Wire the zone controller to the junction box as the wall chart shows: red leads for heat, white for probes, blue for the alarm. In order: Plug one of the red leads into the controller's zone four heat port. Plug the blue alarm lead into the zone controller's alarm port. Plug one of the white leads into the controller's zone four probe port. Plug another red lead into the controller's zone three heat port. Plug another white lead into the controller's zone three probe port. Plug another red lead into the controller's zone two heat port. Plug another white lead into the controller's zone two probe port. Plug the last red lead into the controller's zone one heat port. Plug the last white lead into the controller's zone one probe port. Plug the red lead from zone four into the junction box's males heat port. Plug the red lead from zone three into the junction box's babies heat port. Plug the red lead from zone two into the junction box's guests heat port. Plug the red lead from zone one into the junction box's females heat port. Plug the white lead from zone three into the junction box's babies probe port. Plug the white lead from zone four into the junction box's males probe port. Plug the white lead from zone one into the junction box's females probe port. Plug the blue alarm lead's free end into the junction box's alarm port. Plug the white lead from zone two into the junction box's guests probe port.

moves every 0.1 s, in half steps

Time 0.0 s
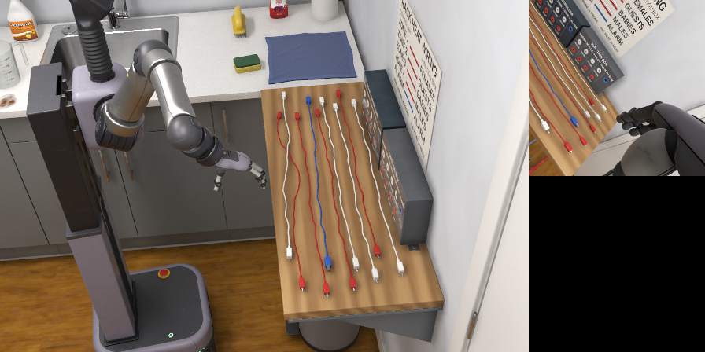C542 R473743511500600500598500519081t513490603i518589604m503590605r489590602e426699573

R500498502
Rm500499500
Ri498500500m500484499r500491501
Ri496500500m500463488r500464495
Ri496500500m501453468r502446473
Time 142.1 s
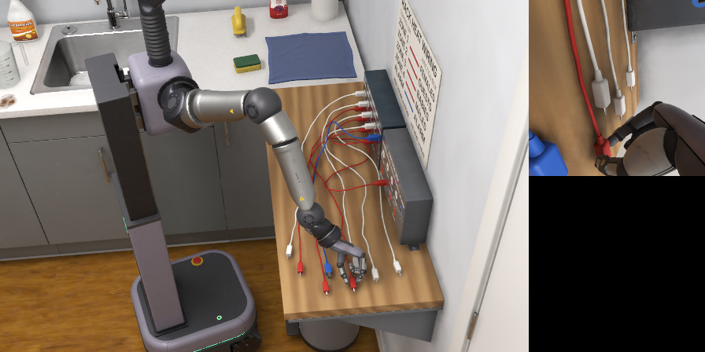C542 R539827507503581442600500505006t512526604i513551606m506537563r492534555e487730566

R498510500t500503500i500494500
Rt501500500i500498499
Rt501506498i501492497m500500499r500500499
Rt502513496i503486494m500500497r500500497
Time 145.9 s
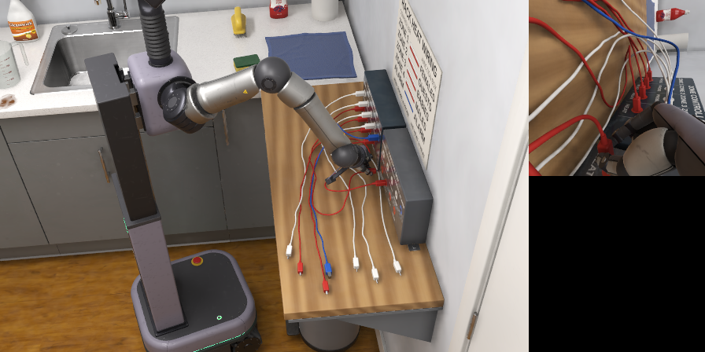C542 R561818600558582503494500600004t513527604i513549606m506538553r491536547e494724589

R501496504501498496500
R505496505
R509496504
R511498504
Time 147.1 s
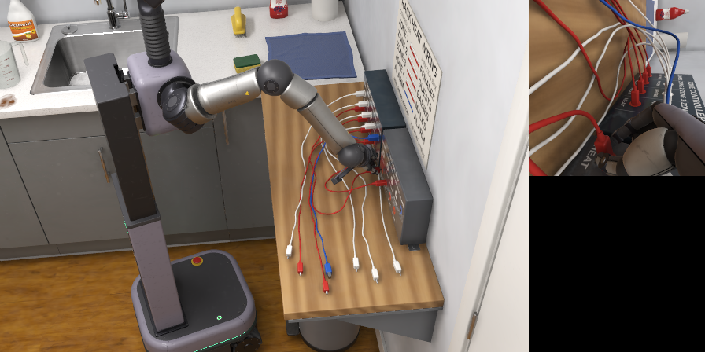C542 R565818601559581504493500600004t514527604i513548605m506538553r491536547e495727590

Rt500514496i503486495
Rt500519493i503482492
R504498501t502529486i505473485
R507498503498498498500t503532484i504470482
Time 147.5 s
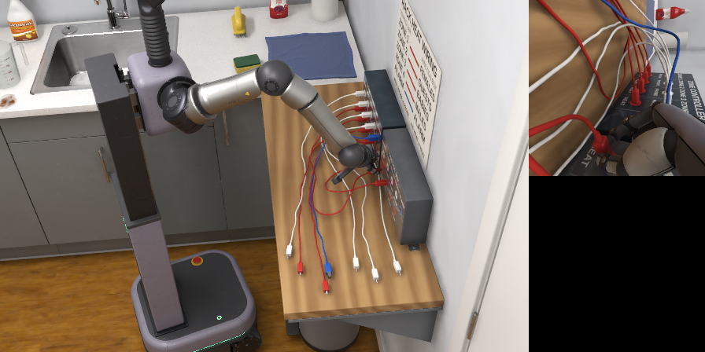C542 R565818600559581504494500600003t513527604i518547605m506538553r491536547e495727589

R509498504494492499500t503532483i502470481
R515498505492490500500
R519498504490488500500
R523500503491488498500t504531484
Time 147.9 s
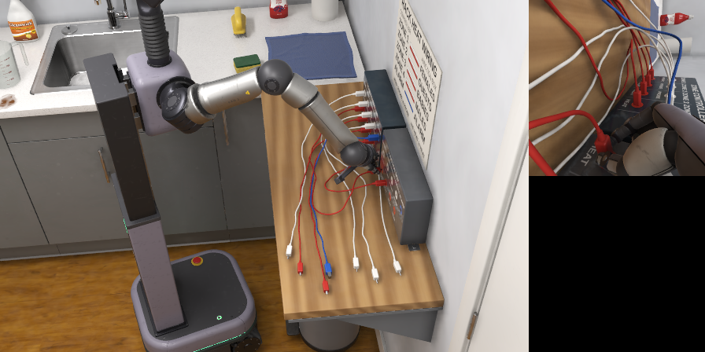C542 R566818600558581504488504599002t514528604i514548605m506538553r491536547e496728591

R526498504493490497500
R528500504495494497500
R525502503496496499500
hold
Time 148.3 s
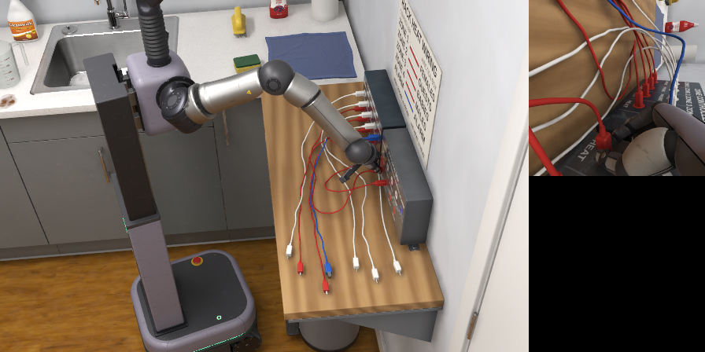C542 R567817601559581504484507598002t517529604i514548605m506538553r491536547e497729593

hold
hold
R513500501504506499500t500524490i504475487
R506500501506510499500t500508498i501491497
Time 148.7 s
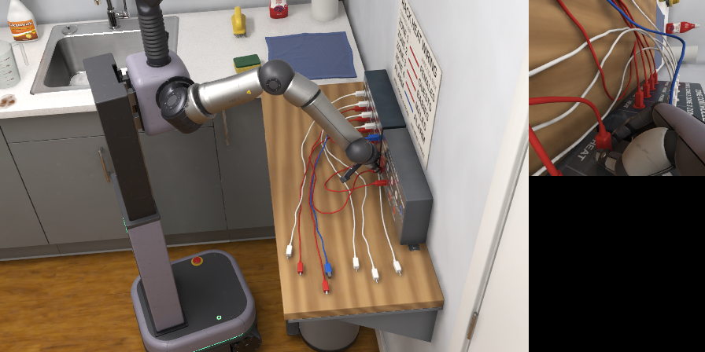C542 R567817601558581504483507598002t517529603i514548605m506538553r491536547e497729593

R502498502510514498500t500499500i500501500
R498498502510514500500t500498500i500502500
R495498503508512500500t500497500i500502500
R488494501506510501500t500496500i500503500
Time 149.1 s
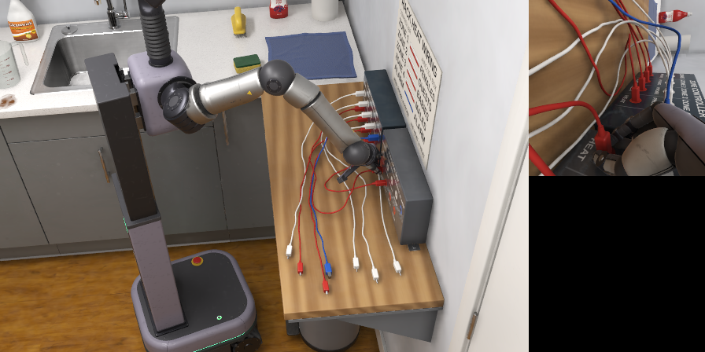C542 R568817601559581504491501600006t518526604i514551606m506538553r491536547e496728591

R475476491t497495500i499505499m500499504r500499504
R461460474502508500500t496497501i499504500m500500505
R446456440500520500500t496499501i499503500m500500505r500499504
R434466408500536500500m499500505r501499504e445440449
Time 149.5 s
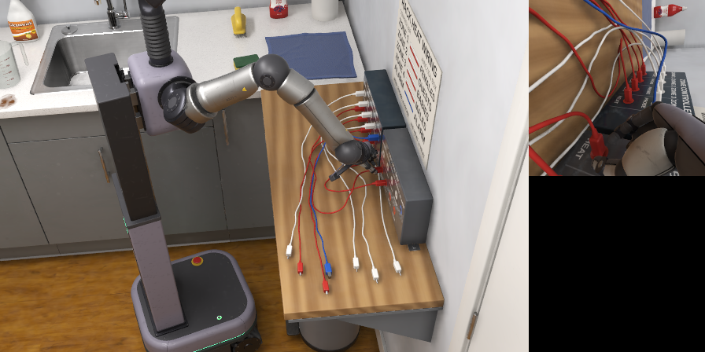C542 R562812597559581501498500600013t514522605i513556605m506538557r491535551e492721588

R431480393500550500500m499499503r501499504
R434492390502556502500m500499503
R441500394500558502500m500500502r500499502
R447502401500558502500t499500500
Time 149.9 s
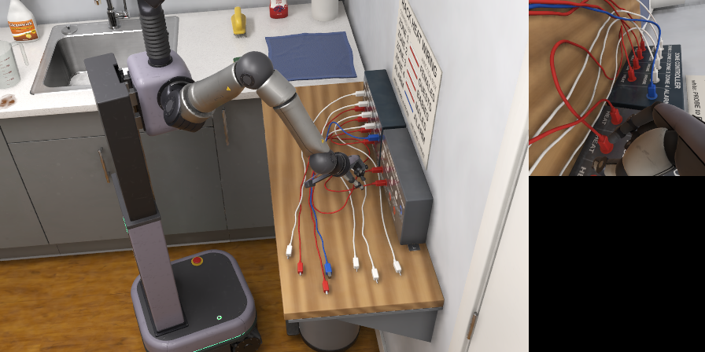C542 R552810579557581486525499597012t513522605i513556605m505536561r492534555e482713579

R450502407500558502500m500500501
R453502408500560500500
R455504408498560500500
R457504409498560500500
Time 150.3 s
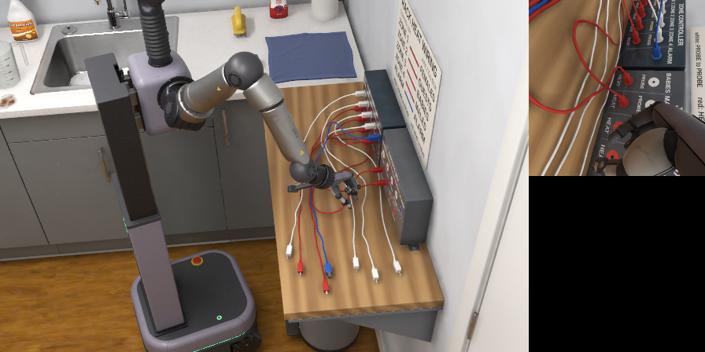C542 R543811560547581465561499579012t513522605i513556605m505536562r492534555e477710574

R459504409498558502500
R459504407500558502500
R456506405500558500500
R455506399500560500500
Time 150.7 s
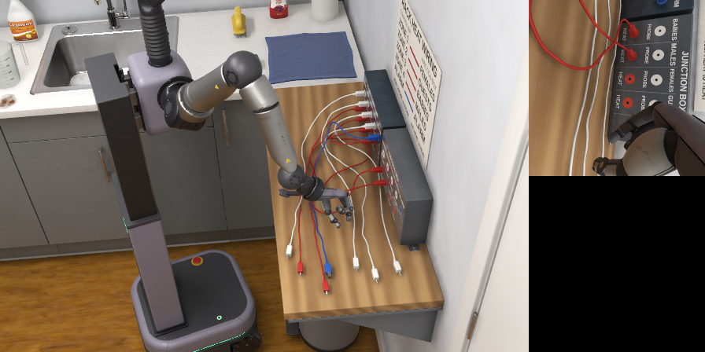C542 R536812545533582453582499557012t513522605i513556605m505536562r492534555e477710575

R454508394500560500500
R452510386500558500500
R452516378498554500500
R456522377498546500500
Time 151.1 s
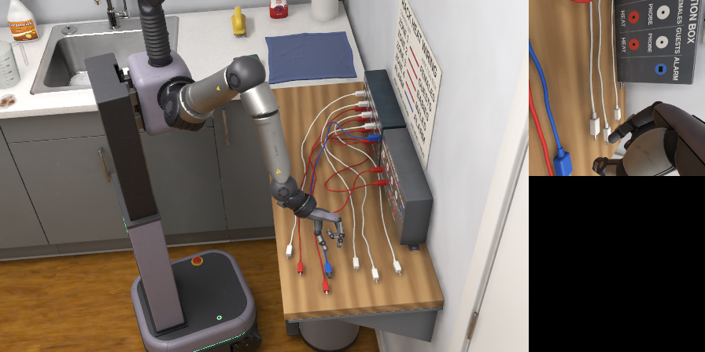C542 R526814522513582444598499521012t513522605i513556605m505536562r492534555e479713572

R468530392498530502500
R481532416
R491522449
hold
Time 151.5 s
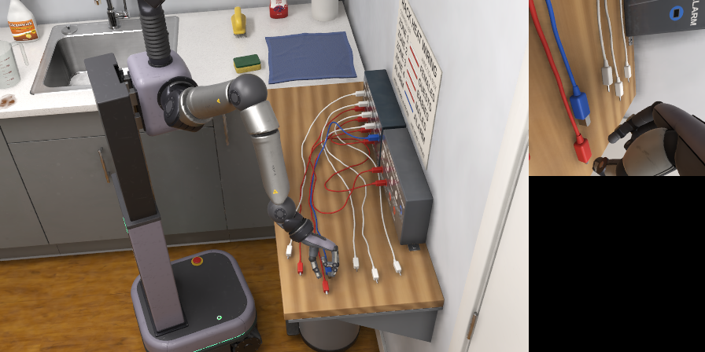C542 R522819507505582443600500508012t513522605i513556605m505536562r492534555e479720564

hold
hold
hold
hold
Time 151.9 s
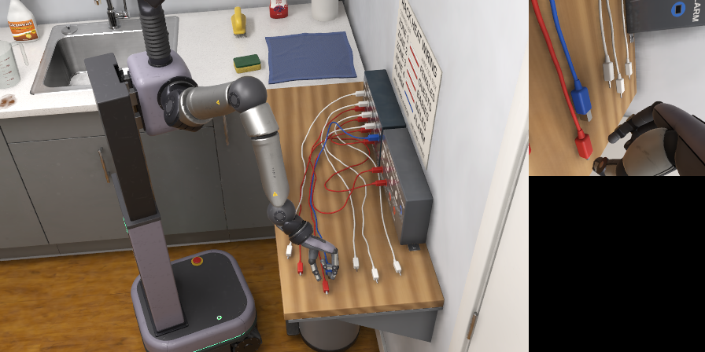C542 R522820505505582443600500508012t513522605i513556605m505536562r492534555e479721564

R498518502500504498500
R498534502500506498500t500506500i500496500
R498544502i500495500
R500538500t500506500i500495500
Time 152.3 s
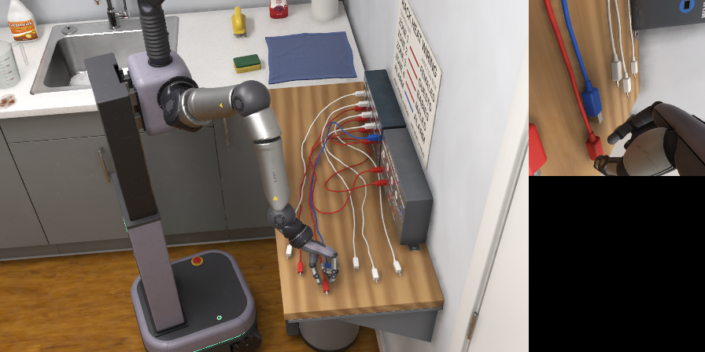C542 R522823505504582443600500506009t513524605i513555606m505536562r492534555e481724563

R498524500t500506500i500494500
R498510502t500503500i500497500
Rt501507498i501493498r500500499
Rt502513495i502487495m500500497r500500498
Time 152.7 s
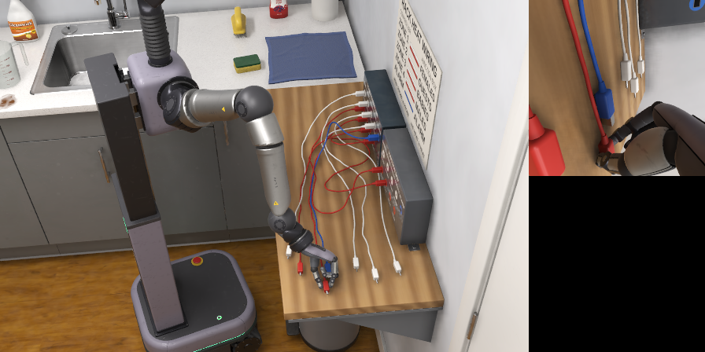C542 R522827505504582442600499506003t512528605i513551606m505536562r492534555e482727563

Rt502518493i503483493r500500497
R498496502
R500478510t502518493i503482493m500500497r500500498e488482501
R502458520500494500500r500500498e481464508
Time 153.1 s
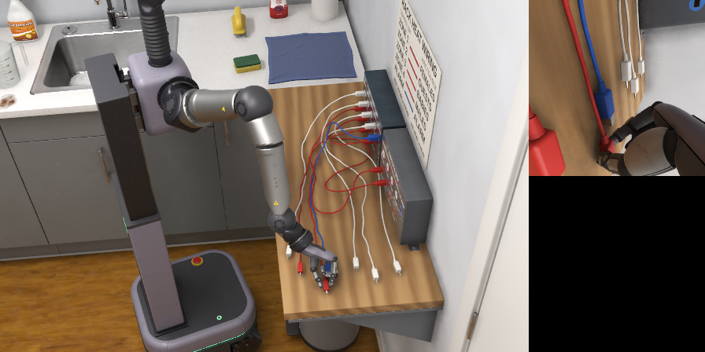C542 R522827506504582443600500506002t512529605i513550605m505537559r492534552e482726563

R512442542500476500500m500500497r500500498e472450510
R522440561500460500500e465450510
R530452571500448500500m500500497r500500498e476462514
R532468571500442500500e488478511
